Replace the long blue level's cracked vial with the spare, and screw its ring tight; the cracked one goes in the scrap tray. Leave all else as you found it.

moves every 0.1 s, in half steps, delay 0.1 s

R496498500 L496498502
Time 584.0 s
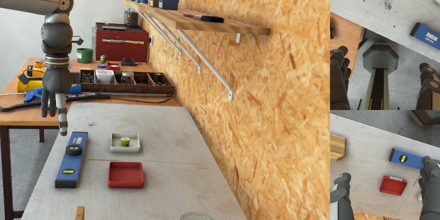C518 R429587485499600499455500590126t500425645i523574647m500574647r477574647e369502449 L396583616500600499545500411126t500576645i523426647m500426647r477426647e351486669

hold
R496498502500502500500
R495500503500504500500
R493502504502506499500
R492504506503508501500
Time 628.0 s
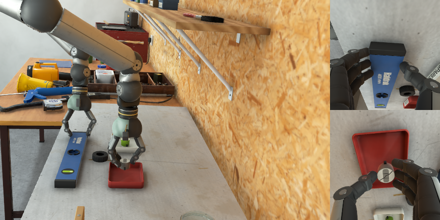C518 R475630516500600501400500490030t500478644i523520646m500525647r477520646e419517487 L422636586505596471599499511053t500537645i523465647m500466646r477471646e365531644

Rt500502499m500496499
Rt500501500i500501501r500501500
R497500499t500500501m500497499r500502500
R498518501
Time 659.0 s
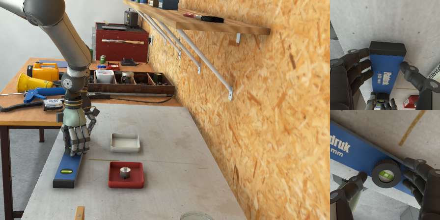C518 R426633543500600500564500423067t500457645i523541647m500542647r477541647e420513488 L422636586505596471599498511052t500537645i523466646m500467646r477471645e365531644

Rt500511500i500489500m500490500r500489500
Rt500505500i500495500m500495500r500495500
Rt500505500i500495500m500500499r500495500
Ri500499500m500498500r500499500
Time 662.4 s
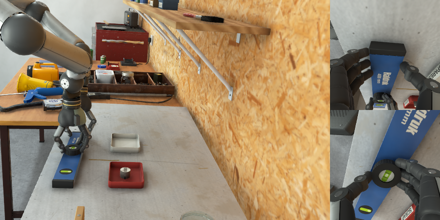C518 R425633543500600500588500548049t500469645i523527646m500535647r477527646e410531478 L422636586504596471599499511054t500537645i523465647m500466647r477471646e365531644

hold
hold
R496498502500498500500t500503499i500499500m500496499r500499500
R498498501500494500500t500500499i500499500m500499500r500499500
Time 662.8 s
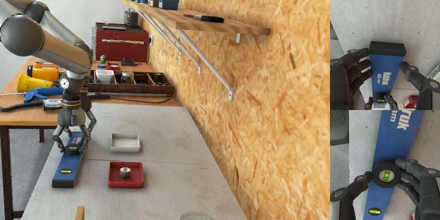C518 R425633543500600500592500538050t500469645i523527646m500536647r477528646e409531478 L422636586504596471599499511054t500537645i523465647m500466647r477471646e365531644

R498498501500492500500t500499500i500501500m500501500r500501500
R498498501500492500500t500499500
R498498501500486500500t500499500i500502500m500501500r500502500
R498498501500474500500t500499500i500502500m500501500r500502500
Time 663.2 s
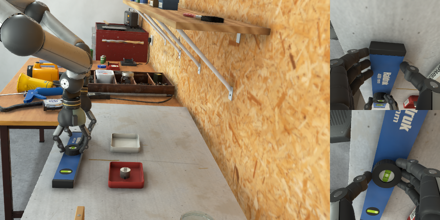C518 R425633543500600500590500544052t500467645i523528646m500537647r477528646e409531478 L422636586504596471599499511054t500537645i523465647m500466647r477471646e365531644

R500500500499442498500t500495500i500505500m500505500r500506500
R500500500499410498500t500492500i500510500m500508500r500511500
R500498500500396500500t500490500i500511500m500508499r500511500e511484504
R502498499500392500500m500504499r500508500
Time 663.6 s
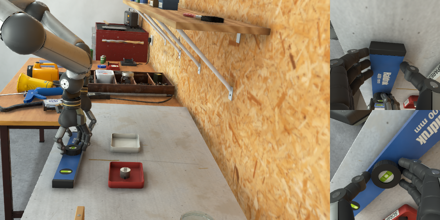C518 R425634543500600500558500582063t500462645i523535646m500543647r477536646e410530479 L422636586504596471599499511054t500537645i523465647m500466647r477471646e365531644

R502498499499392498500i500505500
R500498500499394498500t500498500m500499500
R501498502500392500500m500498500
R501498502500390500500m500497500e511484508
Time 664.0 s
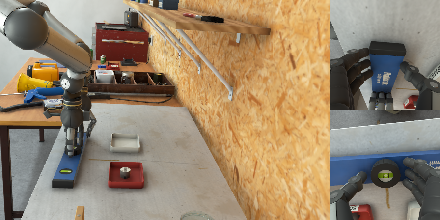C518 R426633542500600500481500598070t500457645i523541646m500545646r477541646e412527479 L422636586504596471599499511054t500537645i523465647m500466647r477471646e365531644

R501498502499392498500
R499498503499392498500
R497498504500392500500
R499498503500392500500
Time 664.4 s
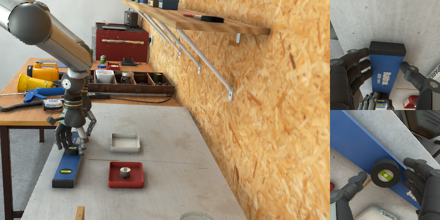C518 R426633543500600500411500545068t500457645i523542646m500542646r477542646e414523481 L422636586504596471599499511054t500537645i523465647m500466647r477471646e365531644

R499498503499390498500e512482512
R499498503501392497500
R499498503500392500500
R498500501500392500500
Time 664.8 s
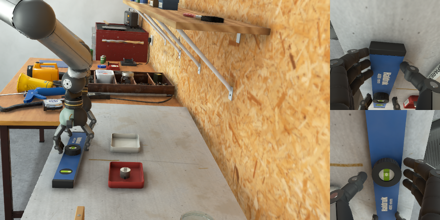C518 R426633543500600500403500475068t500457645i523542646m500542646r477542646e416521482 L422636586504596471599499511054t500537645i523465647m500466647r477471646e365531644

R499498503499392498500
R496498502499392498500e511484513
R496498502499392498500
R496498502500392500500
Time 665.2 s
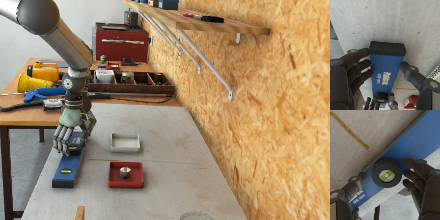C518 R426634543500600500451500413068t500457645i523542646m500542646r477542646e418518484 L422636586504596471599499511054t500537645i523465647m500466647r477471646e365531644

R496498500500390500500
R497498499501392497500e509482513
R497498499499392498500
R497498499499398498500
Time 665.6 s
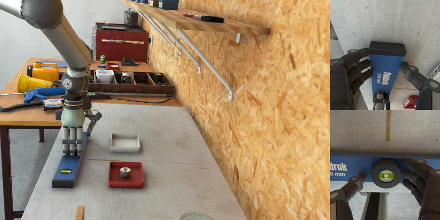C518 R426633543500600500530500404068t500457645i523542646m500542646r477542646e419515486 L422636586504596471599499511054t500537645i523465647m500466647r477471646e365531644

R498498501500436500500
R498498501
hold
hold
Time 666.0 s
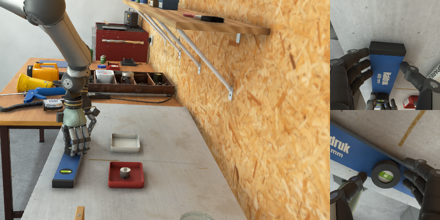C518 R426633543500600500563500423068t500457645i523542646m500542646r477542646e420512488 L422636586504596471599499511054t500537645i523465647m500466647r477471646e365530644

R498498501500500500500t500502500i500498500m500498500r500498500
Rt500505500i500495500m500494500r500495500
Rt500509500i500491500m500491500r500491500
Rt500511500i500489500m500489500r500489500
Rt500512500i500489500m500489500r500489500
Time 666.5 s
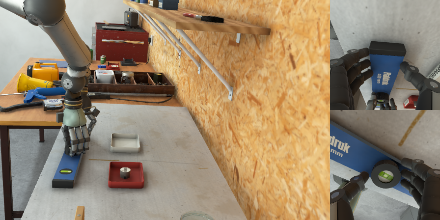C518 R426633543500600500563500423056t500462645i523536646m500536646r477536646e420512488 L422636586504596471599499511054t500537645i523465647m500466647r477471646e365530644

Rt500502500i500501500m500499500r500501500
Rt500508498i500499500m500495499r500499499
Rt500519494i500494498m500489497r500494498
R498500501500508500500t500524492i500489498m500485497r500489498
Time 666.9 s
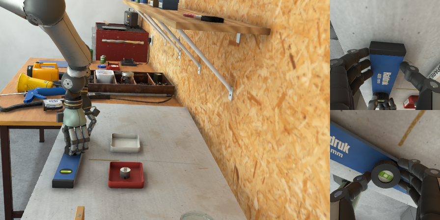C518 R426633543500600500563500423049t500468644i523529646m500535647r477529646e420512488 L422636586504596471599499511054t500537645i523465647m500466647r477471646e365530644

R497500499500542500500
R499498498500580500500t500526491i500490498m500477495r500487497
R499498498500598500500
R497500499501604502500t500525492m500478496
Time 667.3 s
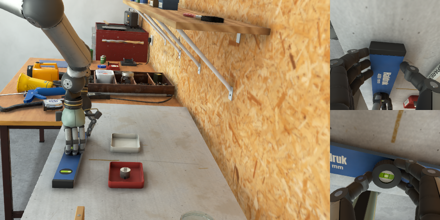C518 R426634543500600500528500404048t500470644i523524645m500535646r477527646e420514487 L422636586504596471599499511054t500537645i523465647m500466647r477471646e365530644

R497500499501604502500i500493499r500488498e495512494
R498500501501604502500
R496500502500602500500t500524493m500479496r500489498
R496500502500602500500t500523493m500480496
